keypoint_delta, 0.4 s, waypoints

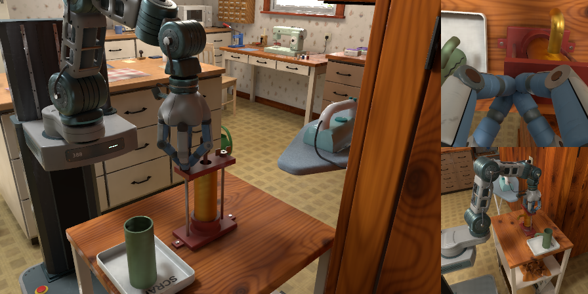R -72 345 718, 0 100 0, 100 0 0, 1, tips 0 -10 154, 13 0 156, 0 10 154, -14 0 156. Camera 564, 1 40 92, 100 -2 0

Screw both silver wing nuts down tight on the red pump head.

R499502499506501507495501495t500525481i458500462m500463467r540500465
